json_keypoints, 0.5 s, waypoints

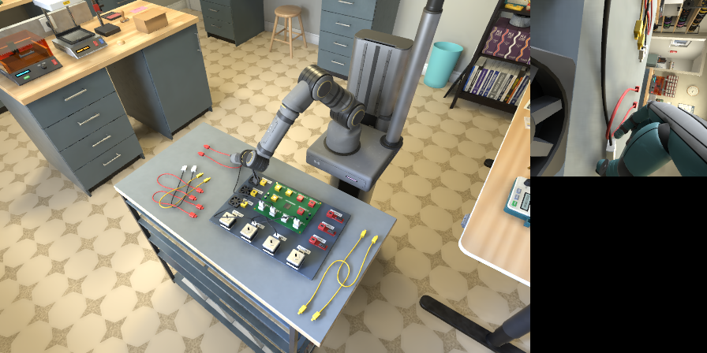R 365 -275 871, -68 -31 -67, 41 -91 1, 21, tips 13 16 104, 12 63 105, 5 37 62. Base. Camera 1006 405 1758, -51 -45 -73, -62 78 -5
{"arm": {"points": [446.6, -237.7, 951.1, 356.9, -256.8, 871.1, 373.7, -293.8, 871.4], "thumb": [12.9, 16.3, 104.4], "index": [12.4, 62.6, 105.3], "middle": [5.4, 36.6, 61.9]}, "base": [0.0, 0.0, 0.000]}

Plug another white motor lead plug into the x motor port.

{"arm": {"points": [446.4, -237.9, 950.3, 358.9, -261.9, 870.3, 371.1, -288.7, 870.4], "thumb": [13.1, 24.6, 104.4], "index": [13.0, 55.4, 105.5], "middle": [5.4, 36.6, 62.0]}}
